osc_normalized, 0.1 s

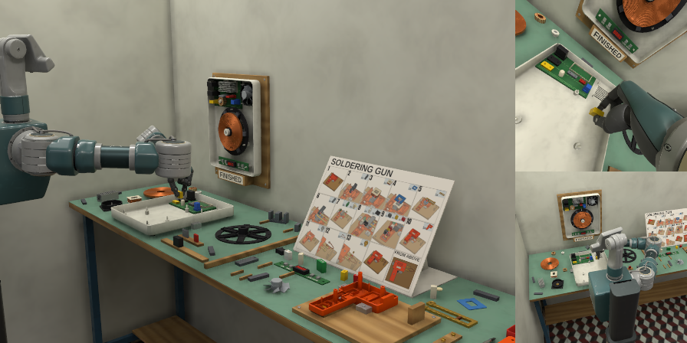R 550 -33 104, 0 -1 -100, 100 0 0, 1, tips 15 36 124, 16 57 125, 7 45 63, -10 43 56, -22 41 51. Base. Camera -414 -1692 605, 60 77 -22, 79 -62 -1

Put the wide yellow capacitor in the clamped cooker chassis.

[0.063, 0.128, 0.002, 0.000, 0.000, 0.000, 1.00, 0.000, 0.000, 0.000, 0.000, 0.000, 0.000, 0.000, 0.000, 0.000, 0.000, 0.000, 0.000, 0.000, 0.000, 0.000, 0.000, 0.000, 0.000]
